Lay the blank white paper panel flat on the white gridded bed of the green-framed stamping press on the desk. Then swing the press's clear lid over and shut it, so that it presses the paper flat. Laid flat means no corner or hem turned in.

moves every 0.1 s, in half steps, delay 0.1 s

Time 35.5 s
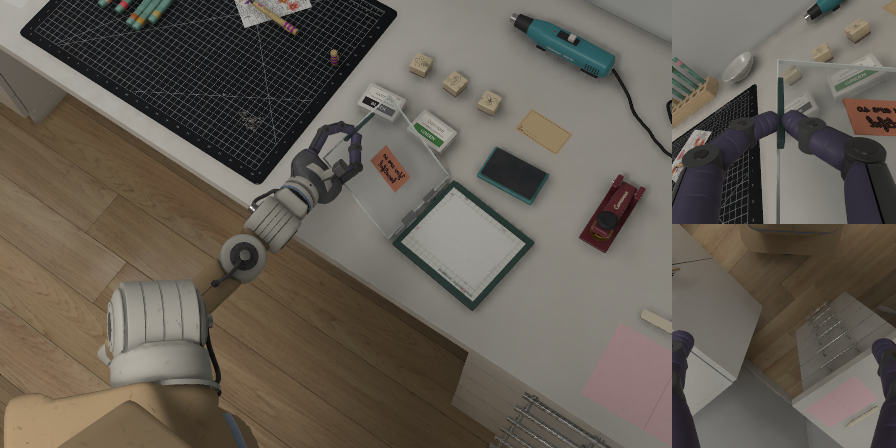C566 R519760253500600500483500599126t500426646i500574647e519678199 L494815425550528582559558444000t500506645i500490646e420794326

L536460464527502524500
L537464460527504524500
L540468459527504524500
L540472459525504523500
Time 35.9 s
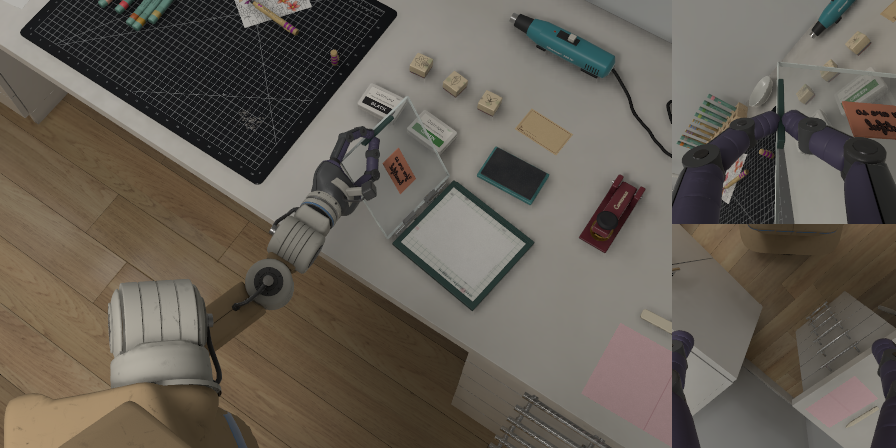C566 R519760253500600500483500599126t500426646i500574647e519678199 L501808418547521585548575455000t500506645i500490646e424795322

L542476457525504523500
L545480456525504523500
L543486455525504523500
L543490455525504523500
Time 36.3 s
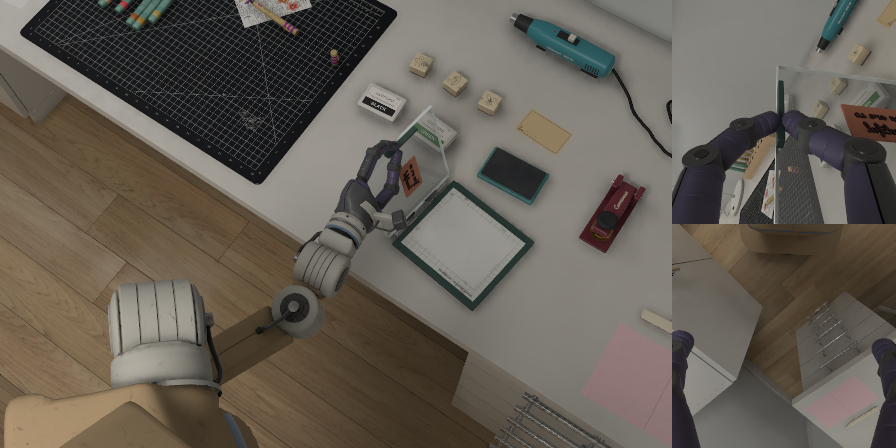C566 R519760253500600500483500599126t500426646i500574647e519678199 L511803408547512588530591471000t500507646i500490646e433797315

L542494457525504523500
L537498460522502520500
L534502464518502519500
L531502467514504516500t500492496i500512495
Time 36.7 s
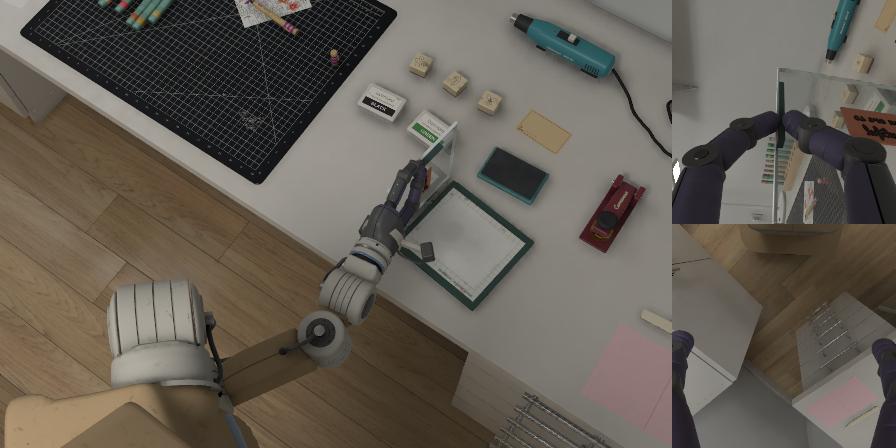C566 R519760253500600500483500599126t500426646i500574647e519678199 L519802401547505588515598486000t500507646i500490646e438797312

L524500473t500498499i500503499
L519498476500504500500t500501500i500498500
L513498473495506497500t500503500i500496500
L511500466493510496500t500500499i500499500e488500497
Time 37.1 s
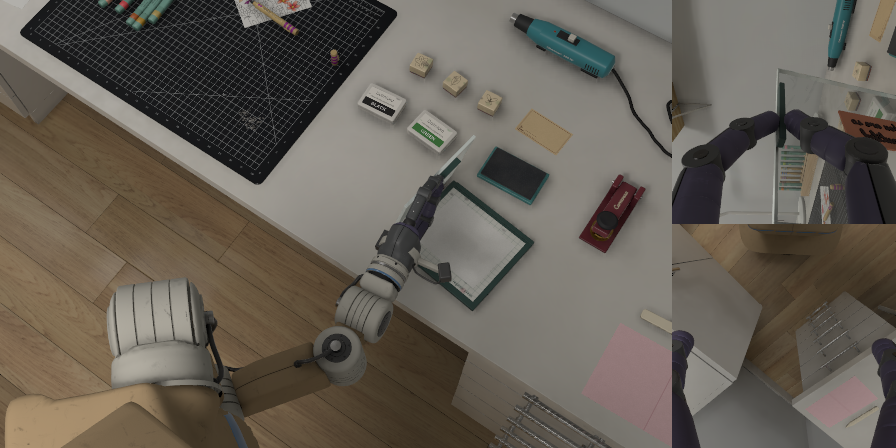C566 R519760253500600500483500599126t500426646i500574647e519678199 L526804394549504587508599491004t500509646i500489646e441797309

L507504456489512495500t500500499i500497500
L507510450485516496500t500508499i500492500
L508516446482520499500t500512499
L512524445479522503500t500509500i500494500
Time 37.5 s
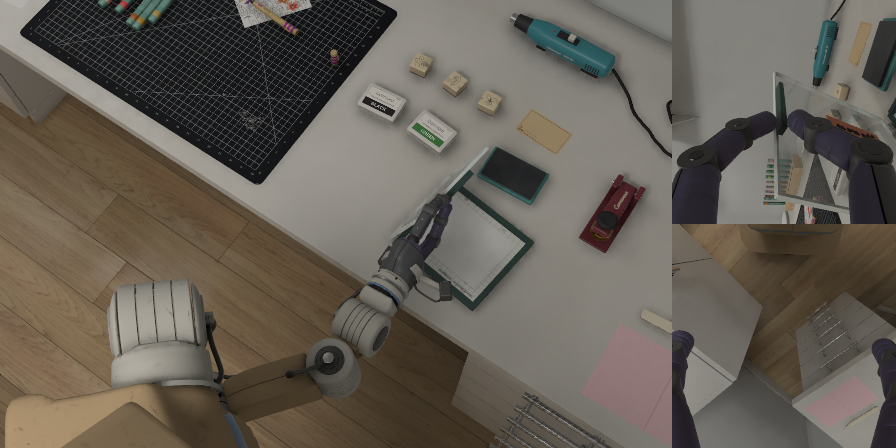C566 R519760253500600500483500599126t500426646i500574647e519678199 L528806385558510581509598481014t500514646i500484646e435797307

L518532447475524508500t500507500i500494500
L521534454479524511500t500508500i500493500
L519530468484520512500t500508500
L518526480489516511500t500506500
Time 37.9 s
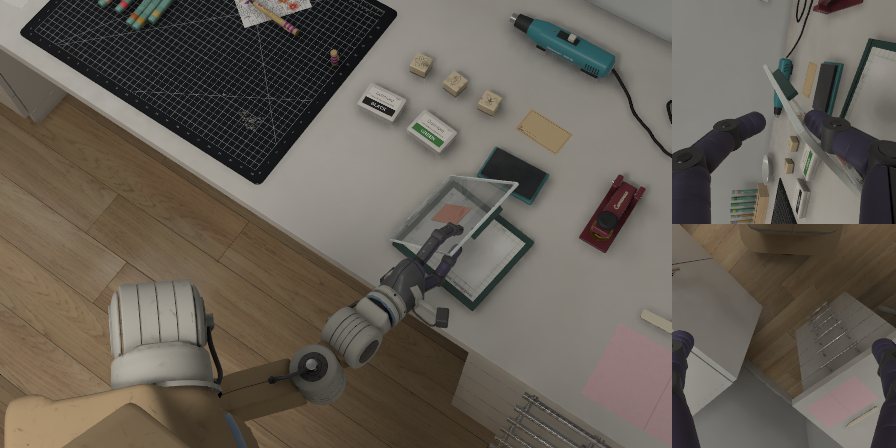C566 R519760253500600500483500599126t500426646i500574647e519678199 L532813375568525569501594466030t500525646i500478646e431796308

L516524486491514512500
L516522488491514512500t500503500i500497500
L515520490492514514500i500497500
L513520491494514515500
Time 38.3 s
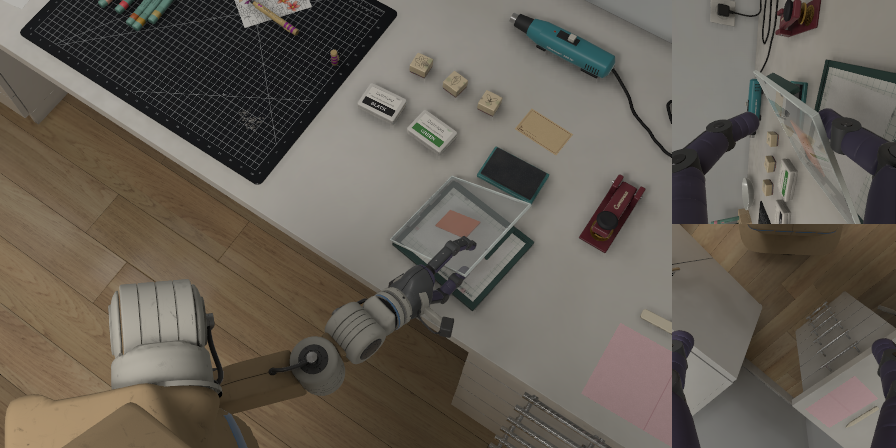C566 R519761253500600500483500599126t500426646i500574647e519678199 L537820371573537557486590459042t500532646i500473646e432797313

L513520491494514515500
L515524491496516515500i500498500
L521534489498522522500
L522542487499524527500t500499500
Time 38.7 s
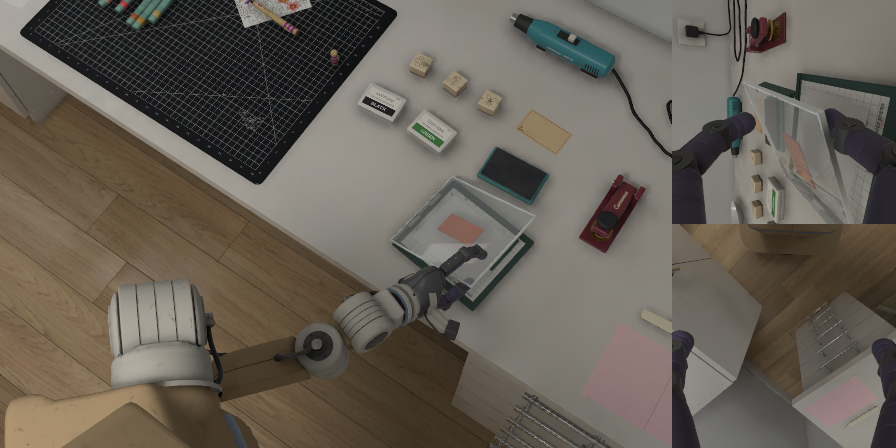C566 R519760253500600500483500599126t500426646i500574647e519678199 L540826369574548548471586458046t500533646i500471646e434797319

L520544489501524527500t500498500
L515538491504522524500
L508530492507520520500t500497500
L504522491507514514500t500497500
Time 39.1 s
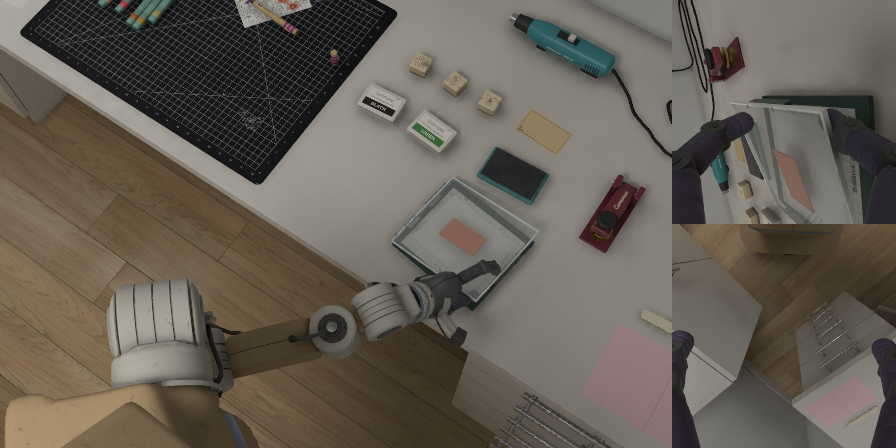C566 R519760253500600500483500599126t500426646i500574647e519678199 L544835367571560537450580466047t500533646i500470646e438797325

L504512486502508507500t500497500
L503506480
L504504476t500498500
L504504476
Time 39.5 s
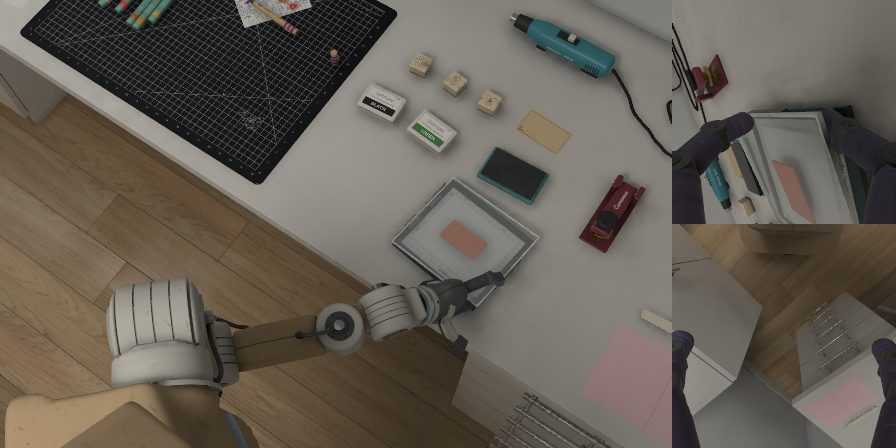C566 R519760253500600500483500599126t500426646i500574647e519678199 L545840364569564534443577471045t500531646i500470646e439797326

L502506484
L501506488
L500504492
L502500494
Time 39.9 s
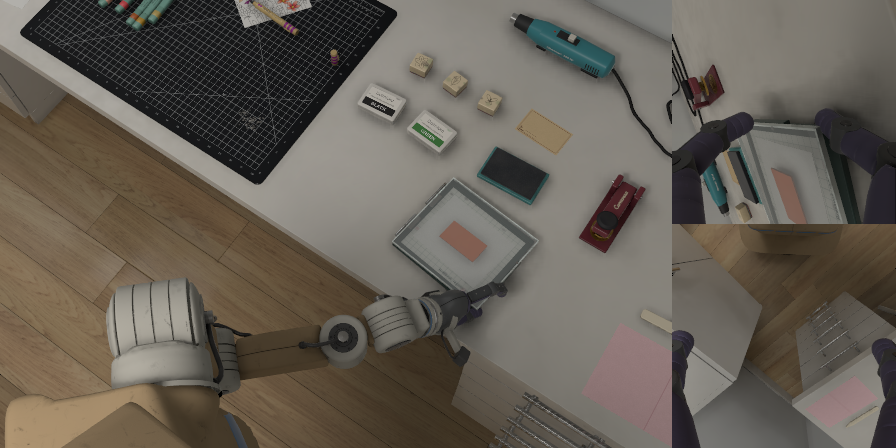C566 R519760253500600500483500599126t500426646i500574647e519678199 L546842361569564534443577471044t500531646i500470646e440797325

hold
L501498496
L502498494
L502496494
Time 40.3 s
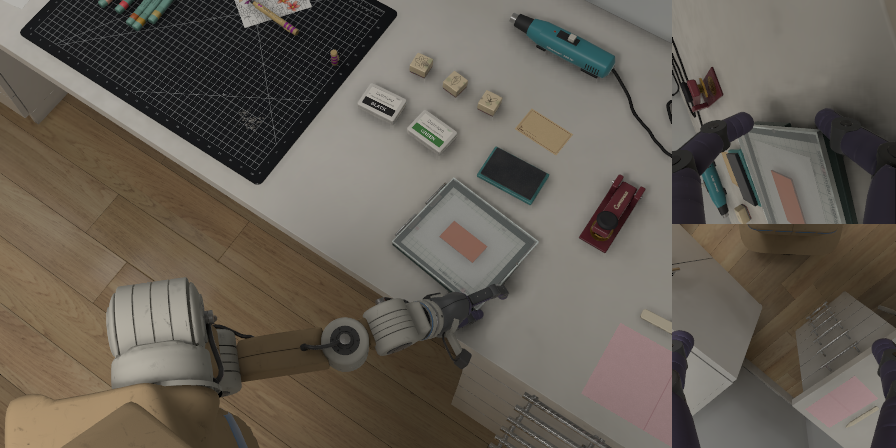C566 R519760253500600500483500599126t500426646i500574647e519678199 L547842360569564534443577471044t500531646i500470646e441797324

hold
L499496498
L499496498t500499499
hold
L499496498t500508499i500492500
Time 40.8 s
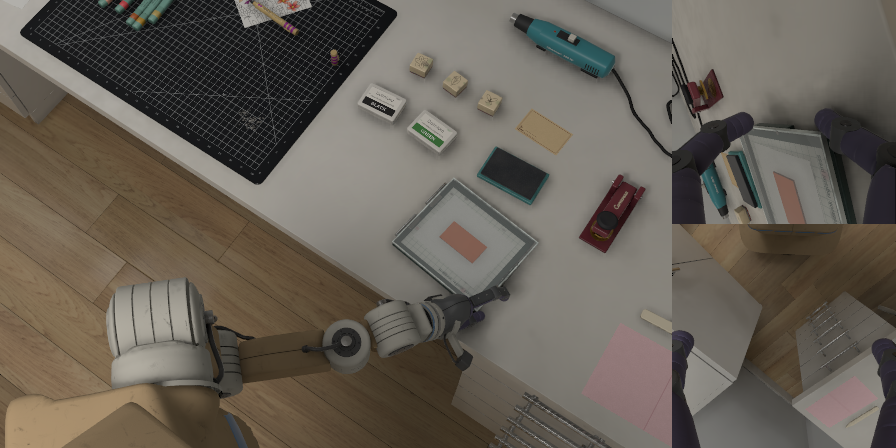C566 R519760253500600500483500599126t500426646i500574647e519678199 L547842359569564534443577471044t500530646i500470646e441797324

L500496494t500515500i500487500
L500494485t500515500
L496490474t500514500
L494482467t500513500
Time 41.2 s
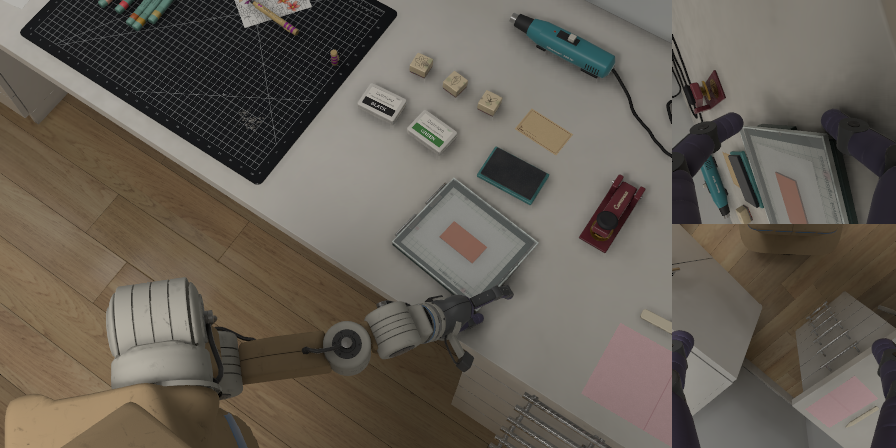C566 R519760253500600500483500599126t500426646i500574647e519678199 L547842358569563534443577471060t500536645i500460647e441797323

L491468463t500512500
L490454460
L490436458t500498501
L489428462502500501500t500494501
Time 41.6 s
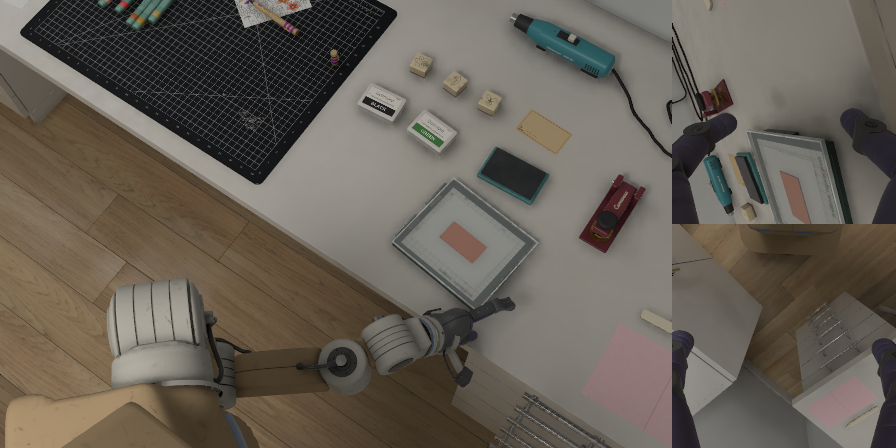C566 R519761253500600500483500599126t500426646i500574647e519678199 L546835351569564534443577471076t500550645i500457646e439798319

L491428464
L491438471t500496500
L493454480
L495470486
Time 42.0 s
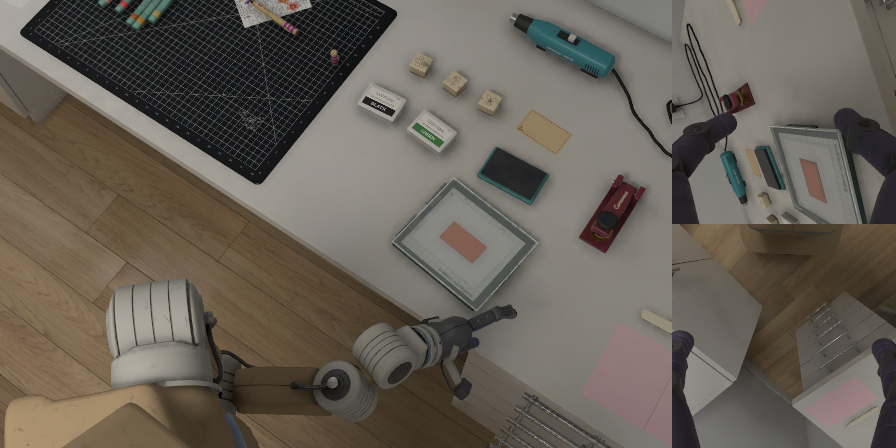C566 R519760253500600500483500599126t500426646i500574647e519678199 L544820343569564534443577472070t500544646i500457646e442798315

L500486494
hold
hold
hold
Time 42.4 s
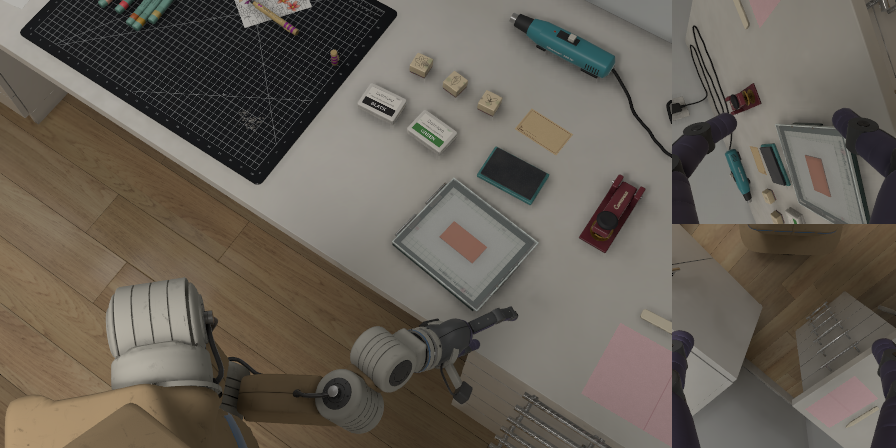C566 R519760253500600500483500599126t500426646i500574647e519678199 L544818342569564534443577472070t500544646i500457646e444797314

hold
hold
hold
hold
L497496497
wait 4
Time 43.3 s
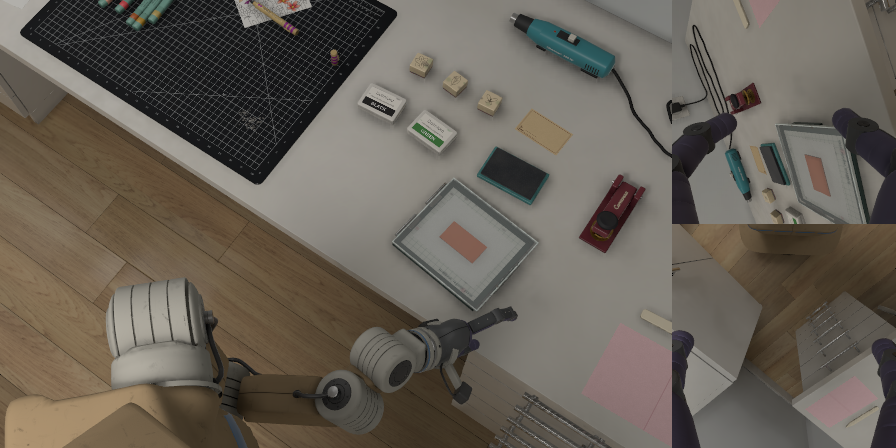C566 R519760253500600500483500599126t500426646i500574647e519678199 L543818342569564534443577472070t500544646i500457646e444797313

hold
hold
hold
hold
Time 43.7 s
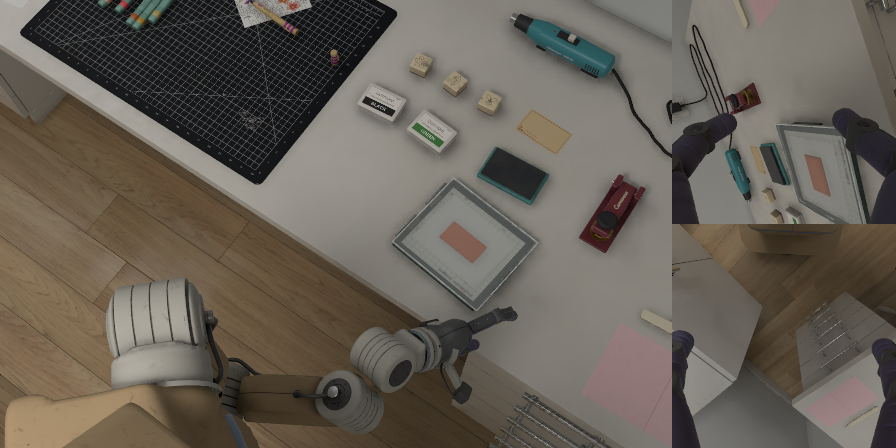C566 R519760253500600500483500599126t500426646i500574647e519678199 L543818342569564534443577472070t500544646i500457646e444797313

done
